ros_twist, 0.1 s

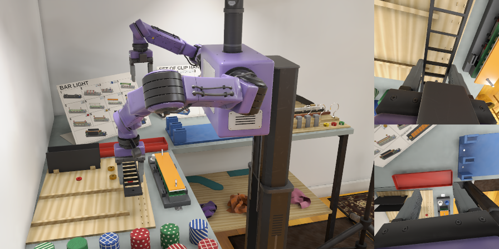R 348 -418 1131, 0 -1 -100, -98 -21 0, 66. L 410 116 922, 1 0 -100, -100 -8 -1, 55. Base. Camera 378 1251 1540, -13 -93 -36, -99 14 -1

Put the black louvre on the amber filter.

right_twist: {linear: {x: 0.000, y: 0.000, z: 0.000}, angular: {x: 0.00, y: 0.00, z: 0.00}}
right_gripper: {position: 0.066}
left_twist: {linear: {x: -0.207, y: -0.082, z: 0.064}, angular: {x: 0.00, y: 0.00, z: 0.00}}
left_gripper: {position: 0.045}
cmd_vel: {linear: {x: 0.000, y: 0.000}, angular: {z: 0.00}}
